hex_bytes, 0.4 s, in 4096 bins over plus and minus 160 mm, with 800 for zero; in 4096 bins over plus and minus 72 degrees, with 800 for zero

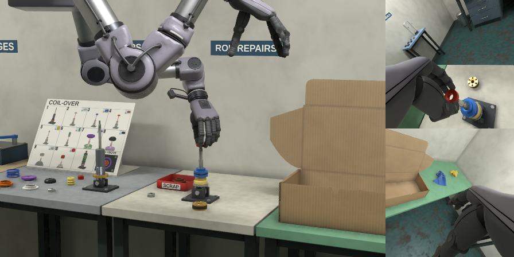R 146 23 1426, 0 100 0, 99 0 11, 96, tips 15 -12 123, 26 105 124, 5 106 125, -16 106 122, -40 102 103. L 24 319 1947, -1 100 0, -36 0 93, 24, tips 15 -29 124, 22 -67 125, 5 -69 125, -12 -63 122, -32 -64 110. Base. Camera 1286, 0 14 99, 100 0 0

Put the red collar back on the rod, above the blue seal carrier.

80080080080080080000080080080080080080080080080080080080080080080080881684E800800800E6B800800800800800800800800800800800800800800800800800800
